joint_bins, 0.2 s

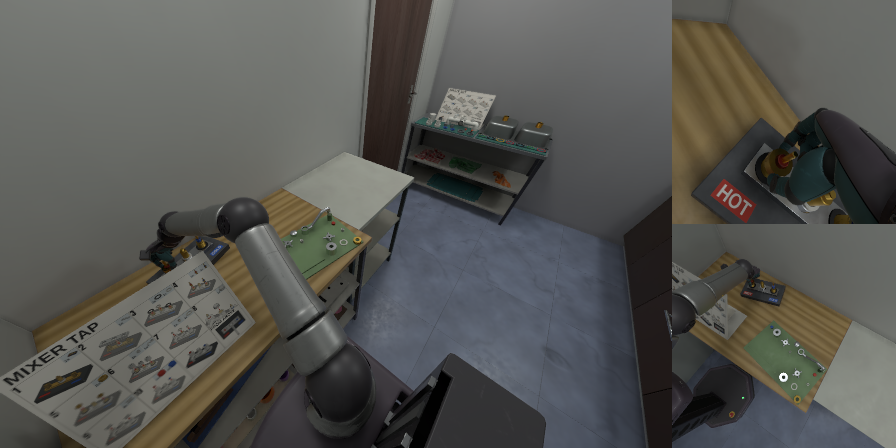R joints 12 65 28 55 -4 31 -30, 774 87 82, -2 8 -100, 89 46 2, 18, tips 15 24 124, 15 69 125, 6 45 63, -10 42 57, -22 42 51. Torso joints 685. Base. Camera -4 90 756, 46 -56 -68, -77 -64 0

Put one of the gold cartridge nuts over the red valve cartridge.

128 128 128 128 128 128 128 64 125 122 129 130 134 129 128 128 129 128 128 129 127 128 129 128 128 128 128
